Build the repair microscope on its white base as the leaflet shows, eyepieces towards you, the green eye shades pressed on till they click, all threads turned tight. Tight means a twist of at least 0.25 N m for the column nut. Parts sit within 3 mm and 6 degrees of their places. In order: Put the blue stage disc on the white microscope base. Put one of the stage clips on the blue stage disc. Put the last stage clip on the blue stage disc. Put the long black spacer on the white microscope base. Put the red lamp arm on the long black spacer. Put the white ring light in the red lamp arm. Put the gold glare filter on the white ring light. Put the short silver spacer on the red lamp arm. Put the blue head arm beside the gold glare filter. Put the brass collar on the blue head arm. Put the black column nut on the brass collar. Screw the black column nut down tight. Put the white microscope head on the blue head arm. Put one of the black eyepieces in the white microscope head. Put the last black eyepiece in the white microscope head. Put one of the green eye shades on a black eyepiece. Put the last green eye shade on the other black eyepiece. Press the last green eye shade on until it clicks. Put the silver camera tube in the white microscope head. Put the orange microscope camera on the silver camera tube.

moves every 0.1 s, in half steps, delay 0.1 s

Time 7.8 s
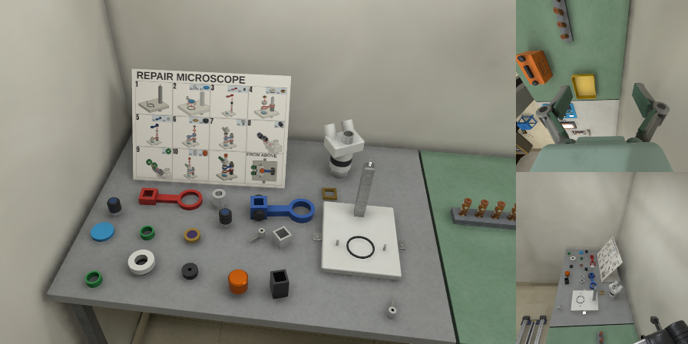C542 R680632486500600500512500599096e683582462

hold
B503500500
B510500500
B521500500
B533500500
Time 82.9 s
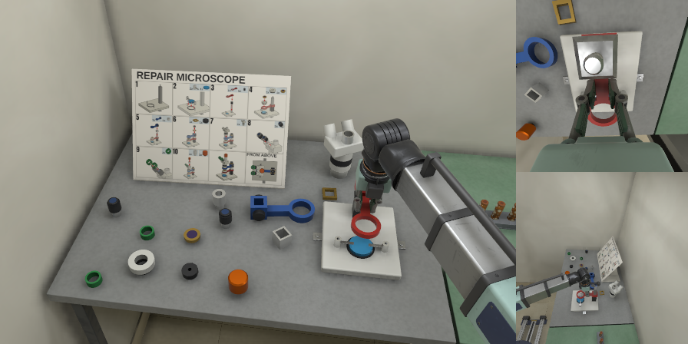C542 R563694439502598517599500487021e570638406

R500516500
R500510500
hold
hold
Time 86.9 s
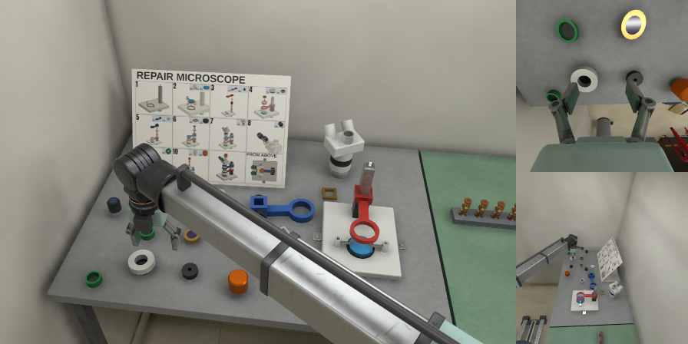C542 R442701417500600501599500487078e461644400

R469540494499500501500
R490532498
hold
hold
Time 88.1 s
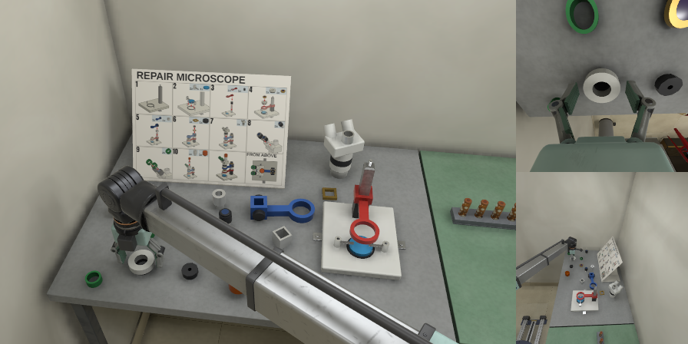C542 R434714415500600500599500487078e454656399

hold
R500500500500500500460
R500500500500500500460
R500500500500500500460
R500500500500500500460
R500500500500500500460
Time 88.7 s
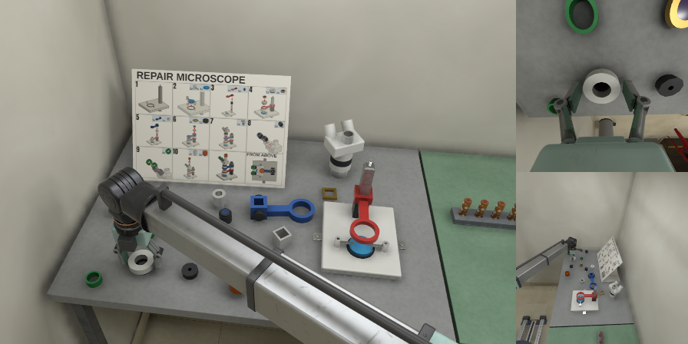C542 R434714415500600500599500487058e454656399

R499500501500500500490
R499500501500500500490
R500500500500500500490
R500500500
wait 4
R500476500
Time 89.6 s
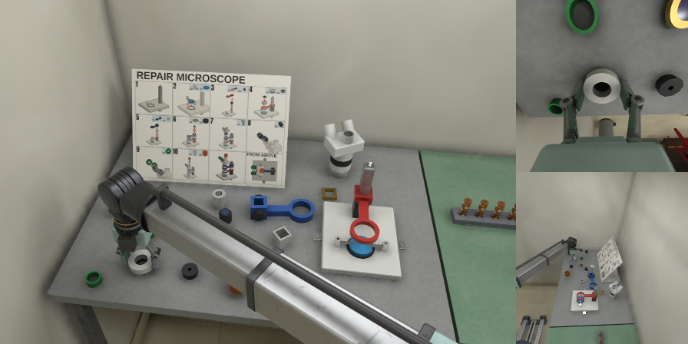C542 R434714415500600500599500487057e454656399

R503454500
R517442500
R538446502
R572458506
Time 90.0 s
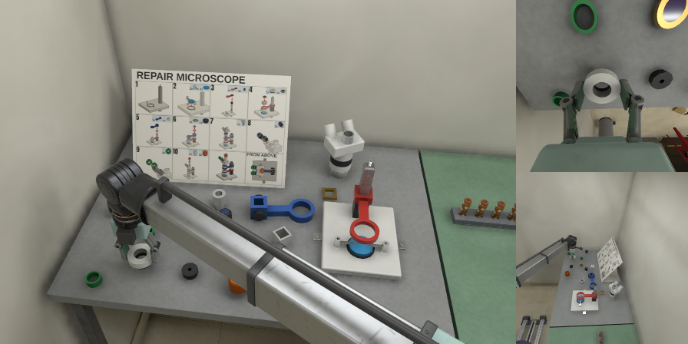C542 R435708415500600500599500487057e454651399

R604462508
R628468510
R640470511
R643474511501500499500
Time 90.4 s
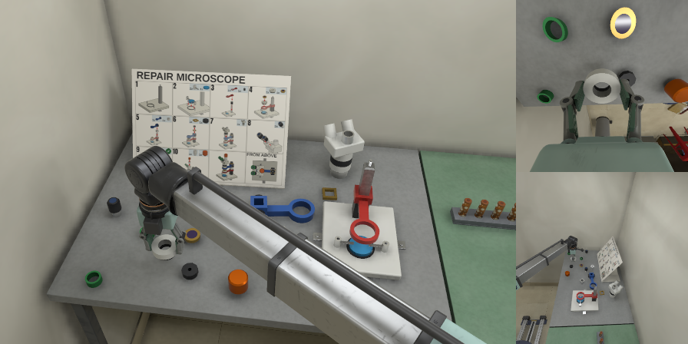C542 R452701416499600500599501487057e468645400

R644474512
R645474511
R645476511501500499500
R645476511
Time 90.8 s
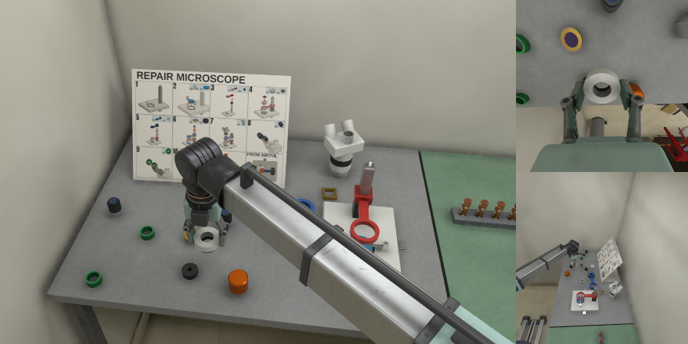C542 R476697418500600501599501487057e490641400

R645478511501500499500
R644476512
R644476512
R644478512501500499500
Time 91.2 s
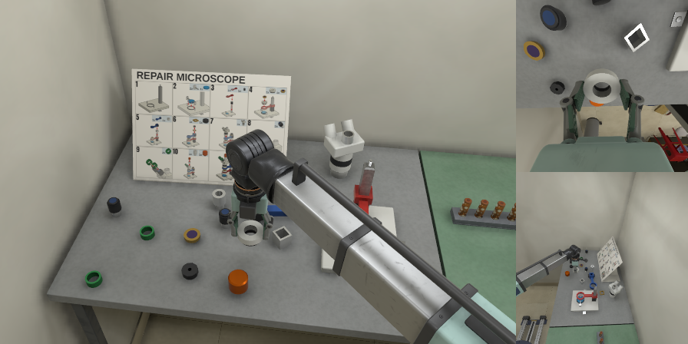C542 R500693420500600501599500487057e512638399

R645480511
R645480511501500499500
R645480511
R645480511503500500500
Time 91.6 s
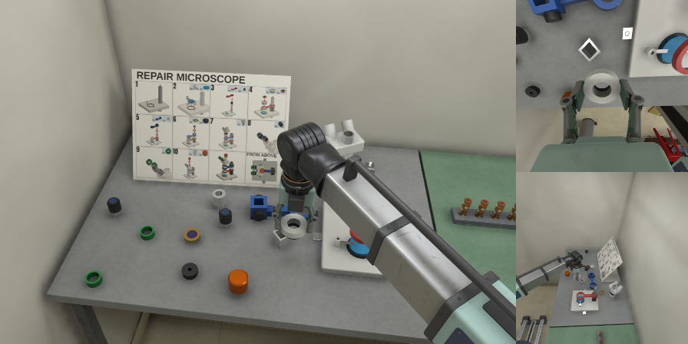C542 R523690422500600502599500487057e534635399

R644482512
R640484510
R631488510
R610494508
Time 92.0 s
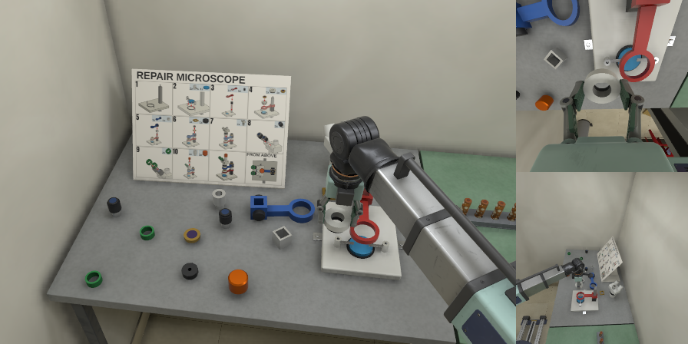C542 R547687424499600503599501487057e555633399

R586502506
R554518504
R528532504501500499500
R510530502
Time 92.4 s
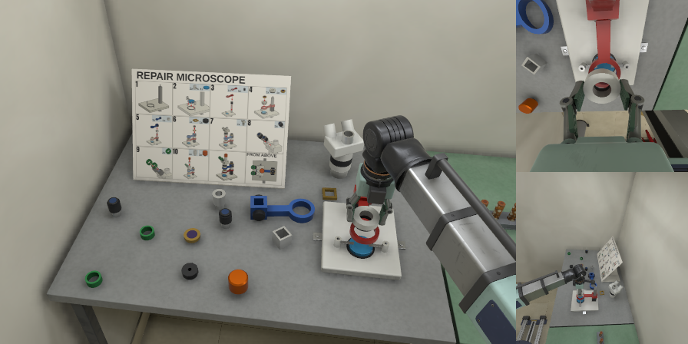C542 R561688425499600503599501487057e569633399

hold
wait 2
R499500501
R500504503
R500508503501500499500
